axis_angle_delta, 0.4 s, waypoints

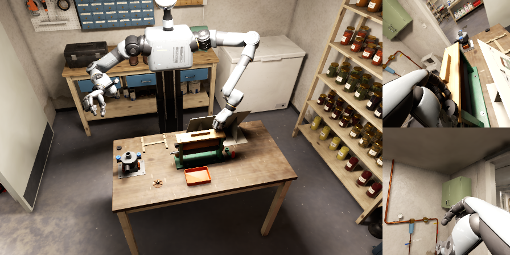R 592 -421 557, 81 14 -57, 51 -63 58, 19, tips 16 22 123, 26 70 125, 6 44 75, -13 40 67. L 476 233 251, 0 0 -100, -47 88 0, 41, tips 17 -18 123, 26 -75 125, 6 -75 125, -13 -40 67. Base. Camera 1579 -204 1288, -73 17 -66, 22 98 1

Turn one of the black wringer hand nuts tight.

right position: 0.0 0.1 0.0; gripper: 1.9; thumb: 0.0 0.0 0.0; index: 0.0 0.0 0.0; middle: 0.0 0.0 0.0; ring: 0.0 0.0 -0.1
left position: 0.0 0.0 0.0; rotation: -0.02 0.02 -1.00 1.0; gripper: 3.4; thumb: -0.1 0.0 0.0; index: -0.1 0.6 0.0; middle: 0.0 0.8 0.0; ring: 0.0 0.0 0.0
base: 0.0 0.0 0.0
